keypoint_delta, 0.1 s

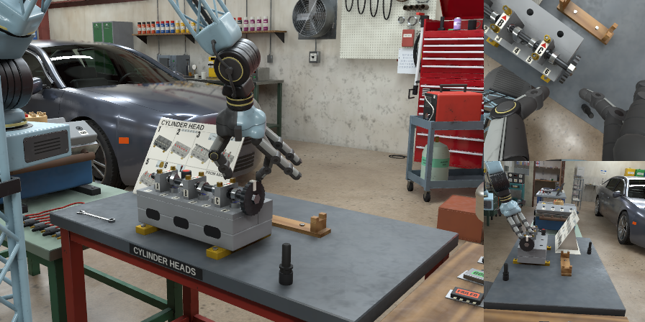R 6 287 1210, 5 94 34, 99 -1 -12, 55, tips 0 -40 176, 30 125 157, 0 38 178, -30 125 157. Camera 524, 0 21 98, 100 0 0

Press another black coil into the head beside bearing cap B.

R524517434501484536510482536t500500500i500500500m500500500r500500500
